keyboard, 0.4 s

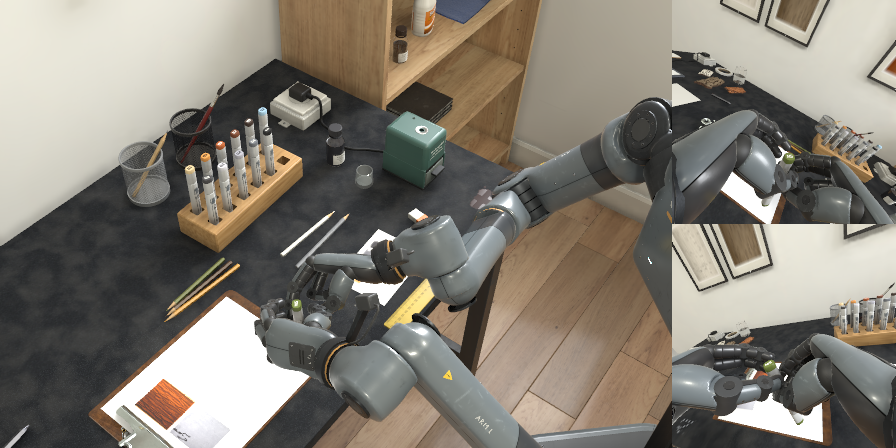R -49 917 689, -54 61 -58, -75 -4 66, 9, tips 17 34 123, 25 59 124, 6 58 124, -14 43 56. L -55 886 677, 2 50 86, 100 -5 1, 30, tips 17 -23 123, 26 -70 125, 6 -70 125, -13 -41 67. Camera 1075, 0 72 69, 100 0 0

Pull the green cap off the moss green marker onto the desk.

R> x9 L> d1 w1 i1 l1 index 0 1 0 middle 0 1 0
